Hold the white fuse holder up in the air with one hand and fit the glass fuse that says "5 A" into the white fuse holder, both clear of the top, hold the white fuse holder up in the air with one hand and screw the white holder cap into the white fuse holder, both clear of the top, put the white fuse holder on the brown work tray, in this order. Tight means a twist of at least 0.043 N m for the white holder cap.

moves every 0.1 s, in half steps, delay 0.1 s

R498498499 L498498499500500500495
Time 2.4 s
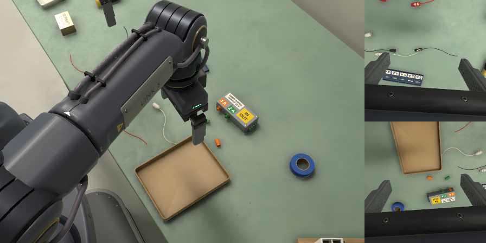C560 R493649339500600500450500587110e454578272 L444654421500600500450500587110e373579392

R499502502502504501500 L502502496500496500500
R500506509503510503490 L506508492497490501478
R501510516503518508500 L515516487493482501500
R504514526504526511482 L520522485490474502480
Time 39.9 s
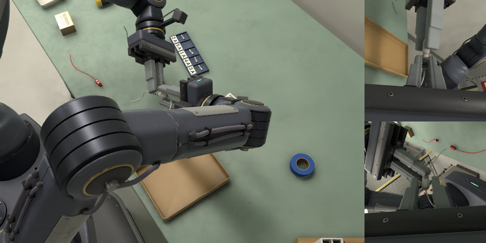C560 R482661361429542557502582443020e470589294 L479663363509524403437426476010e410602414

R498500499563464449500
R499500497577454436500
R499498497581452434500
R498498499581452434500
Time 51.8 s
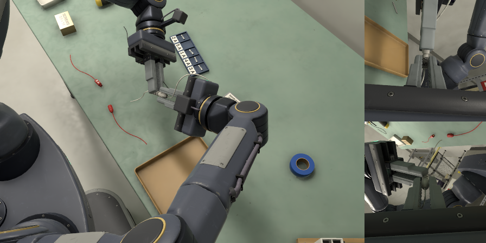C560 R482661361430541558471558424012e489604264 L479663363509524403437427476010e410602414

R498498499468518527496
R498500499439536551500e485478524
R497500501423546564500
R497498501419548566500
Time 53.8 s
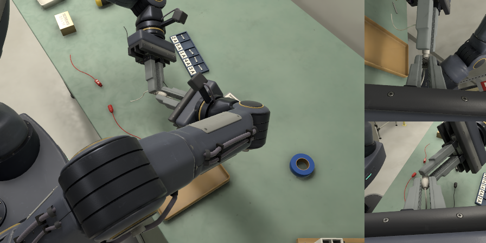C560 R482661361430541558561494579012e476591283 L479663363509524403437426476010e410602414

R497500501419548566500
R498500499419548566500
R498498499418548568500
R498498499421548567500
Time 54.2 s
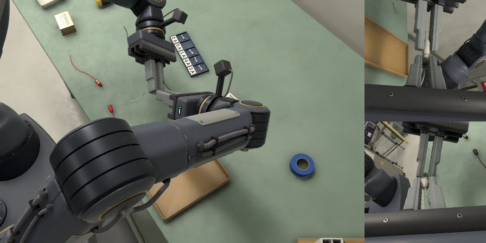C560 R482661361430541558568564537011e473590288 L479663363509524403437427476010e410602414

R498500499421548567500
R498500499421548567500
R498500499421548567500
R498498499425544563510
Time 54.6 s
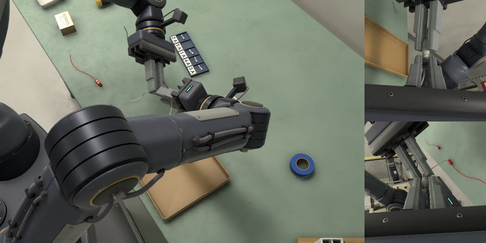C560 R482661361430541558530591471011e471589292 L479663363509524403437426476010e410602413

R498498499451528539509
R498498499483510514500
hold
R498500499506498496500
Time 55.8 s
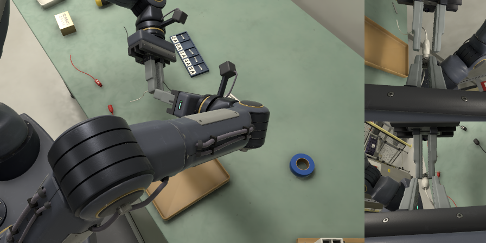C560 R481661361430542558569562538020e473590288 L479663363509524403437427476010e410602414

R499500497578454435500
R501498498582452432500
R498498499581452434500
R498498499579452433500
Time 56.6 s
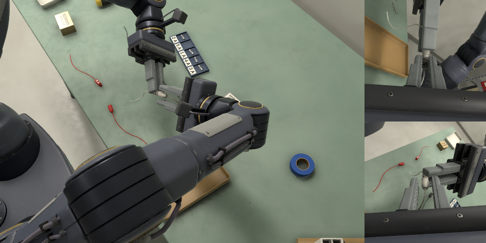C560 R482661361430541558513427567020e478592281 L479663363509524403437427476010e410602414

R498500499579454433500
R498500499579452433500
R498498499579452433500
R499498497579452433500
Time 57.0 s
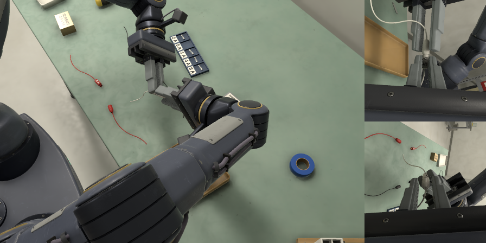C560 R482661361430542558457410513020e480594276 L479663363509524403437427476010e410602414

R497498497582452432500
R498498499582452432500
R498498499582452432500
R498500499579454433500
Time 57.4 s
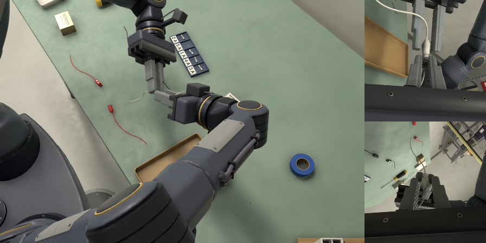C560 R482661361430541558429453448020e483597272 L479663363509524403437427476010e410602414

R498500499579454433500e514514484
R498498499579452433500
R498498499579454433500
R499498497576456436500
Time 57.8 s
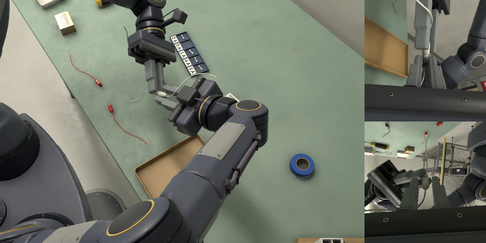C560 R482661361430541558448525418020e486600268 L479663363509524403437427476010e410602414

R499498497547472460500
R498498499517490486500
R497500501503498497500
hold
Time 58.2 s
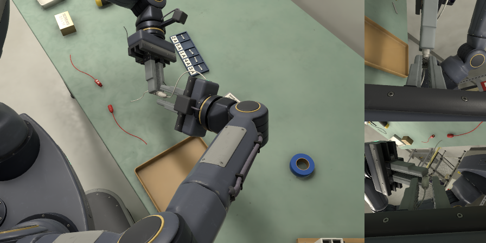C560 R482661361430541558471558424020e489603265 L479663363509524403437426476010e410602414

hold
hold
R498498499499498502493
hold
R498500499
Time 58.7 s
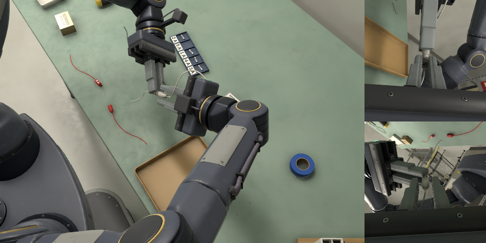C560 R482661361429541557472558423020e489603265 L479663363509524403437427476010e410602414

hold
hold
R498498499498500499495
hold
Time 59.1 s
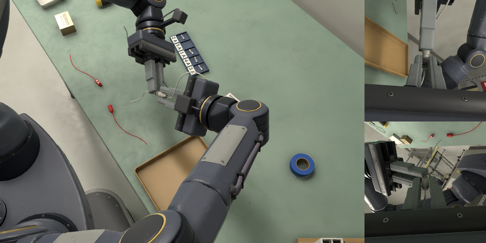C560 R482661361429541557472558423011e489604265 L479663363509524403437427476010e410602414

R498498499501500498496
R498500499500500500500
R498498499478514519496
R498498499444534545500
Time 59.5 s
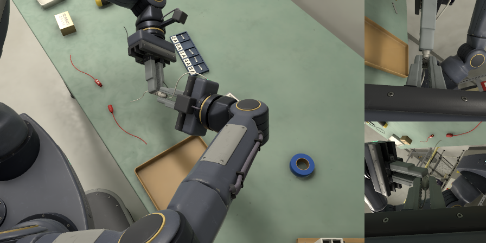C560 R482661361429542557470556423011e489603265 L479663363509524403437427476010e410602414

R496498498426544561500
R496498498419548566500
R498498499419548566500
R498498499419548566500
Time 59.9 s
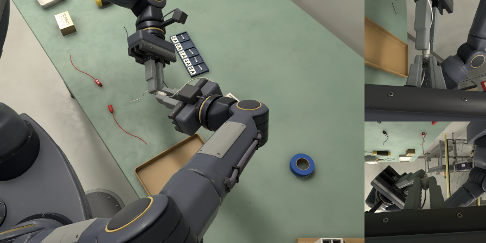C560 R482661361429542557434491425011e486600269 L479663363509524403437427476010e410602414

R497500501422548565500
R498500499419548566500
R498498499420546565500
R498498499419548566500e485486528
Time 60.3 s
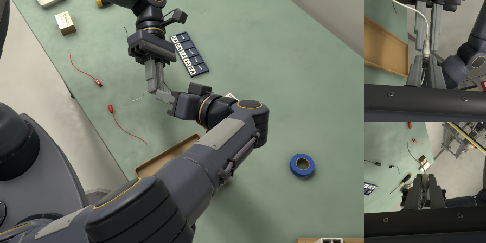C560 R482661361429542557436427474011e483597273 L479663363509524403437427476010e410602414

R497498501419550566500
R498500499419548566500
R500500500422546565500
R500500500419548566500
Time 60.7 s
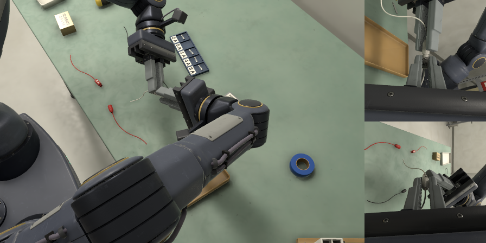C560 R481661361429541557481411541011e480594278 L479663363509524403437427476010e410602414

R498500499420548565500
R498500499420548565500
R498500499420548565500
R498500499419548566500
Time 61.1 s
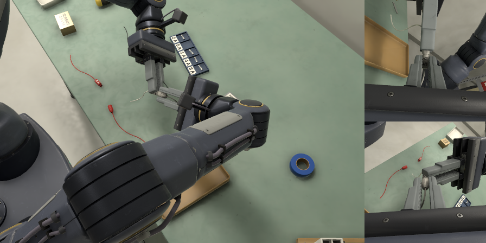C560 R481661361429541557537453580011e477592282 L479663363509524403437427476010e410602414

R498500499419548566500
R498500499418548568500
R498500499417548566500
R498500499420548565500
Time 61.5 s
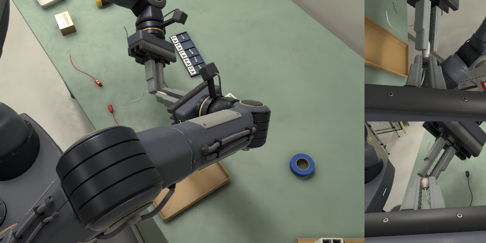C560 R481661361429541557569527567011e475591286 L479663363509524403437426476010e410602414

R498500499419548566500e486496526
R498500499419548566500
R498500499420548565500
R498500499419548566500
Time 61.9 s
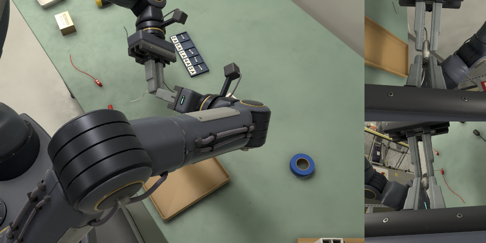C560 R482661361429541557556582510011e472590290 L479663363509524403437427476010e410602413

R498500499417548567500
R498500499420546565510
R496500498444534547509
R496500498473516521500
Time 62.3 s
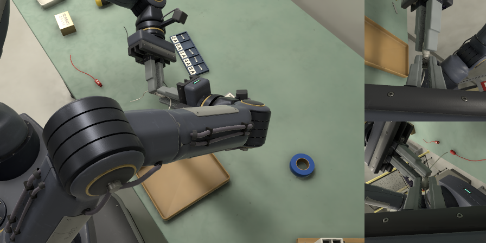C560 R482661361429541557507585448011e470589294 L479663363509524403437427476010e410602414

hold
R498498499501498498500
R498498499525486479500
R499498497556468453500
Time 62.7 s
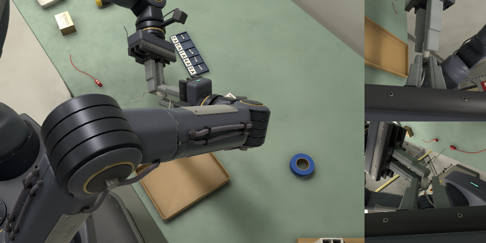C560 R481662361429542557503583444020e470589295 L479663363509524403437427476010e410602414

R499498497574456439500
R499498497581452434500e512506488
R498498499582452432500
R498498499581452434500
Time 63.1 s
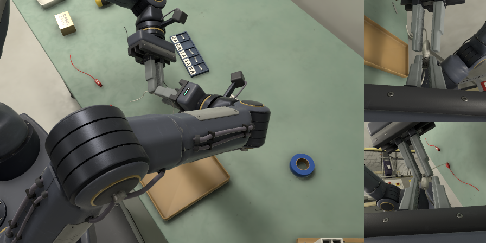C560 R481661361429541557551586500020e471590292 L479663363509524403437426476010e410602414

R499498497581452434500
R499500497581452434500
R498500499579452433500
R498498499582452432500
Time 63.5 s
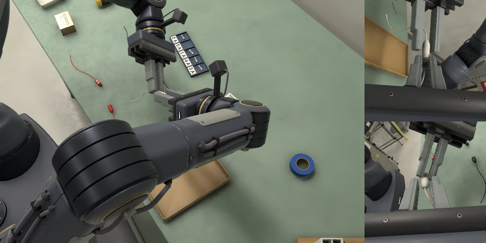C560 R481662361429541557570536561020e474590288 L479663363509524403437427476010e410602414

R498498499581454434500
R499498497578454435500
R498498499578452435500
R498498499582450432500
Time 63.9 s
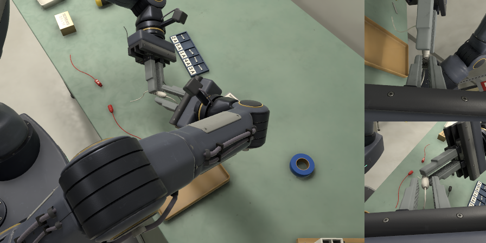C560 R482661361430542557544462581020e476591283 L479663363509524403437427476010e410602414

R498500499580452435500e512508488
R499500497581452434500
R498498499581452434500
R499498497579454433500
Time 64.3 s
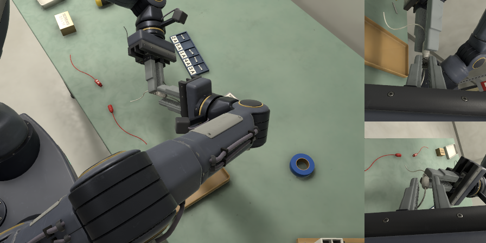C560 R482661361429541557488413548020e479593280 L479663363509524403437427476010e410602414

R499498497581452434500
R498498499578452435500
R498500499581452434500
R498498499581454434500
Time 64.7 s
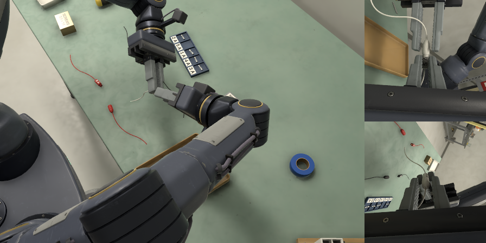C560 R482661361429542557440421483020e482595275 L479663363509524403437427476010e410602414

R499498497581452434500
R498498499579452433500
R498500499581452434500e514514484
R496500498581452434500
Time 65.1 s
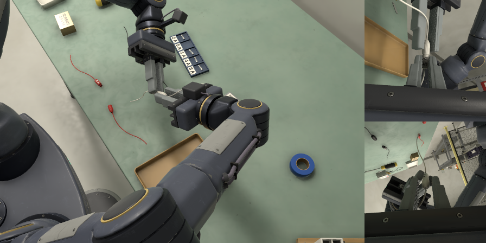C560 R482661361429542557432482429020e485599271 L479663363509524403437427476010e410602414

R498498499581452434500
R498498499581454434500
R498498499556468453500
R496498498525484479500
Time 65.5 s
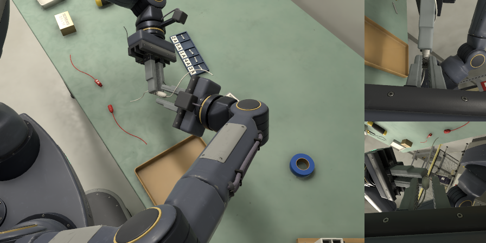C560 R482661361429541557467552421020e488602266 L479663363509524403437427476010e410602414

R498498499
R498500499500500500500
hold
R498498499
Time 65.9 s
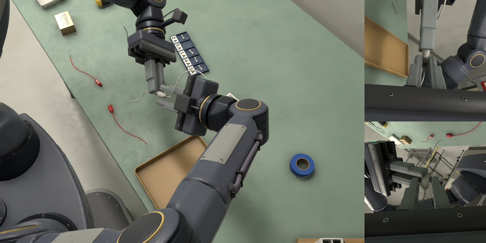C560 R482661361429542557472558423020e489603266 L479663363509524403437427476010e410602414

hold
R500498500500502500500
R499500497503502499493
R499500497
R498498499500500500500
hold
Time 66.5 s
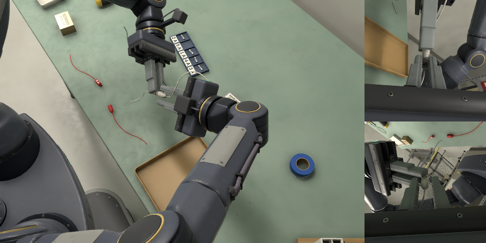C560 R482661361430541558471558424018e489603265 L479663363509524403437427476010e410602414

R498500499500500500495
hold
R498500499497502503500
R498498499472518522500
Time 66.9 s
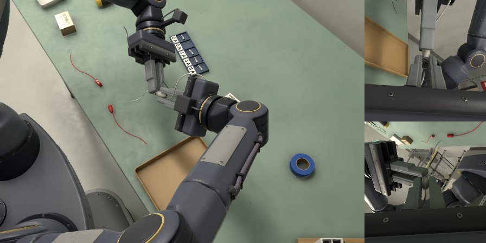C560 R482661361430541558471558424011e489603265 L479663363509524403437427476010e410602414

R498498499444534547496
R498498499429542560500
R498500499428544562500 L498498499
R498500499426544561500
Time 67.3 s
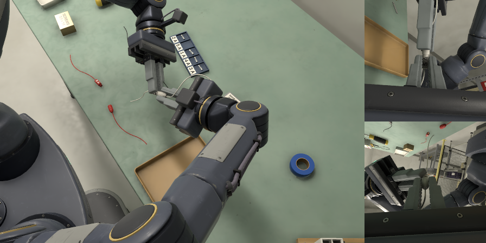C560 R482661361430541558444518419011e487600268 L479663363509524403437426476010e410602414

R498500499424544564500
R498498499425544563500
R498498499423546564500
R497498501425546563500
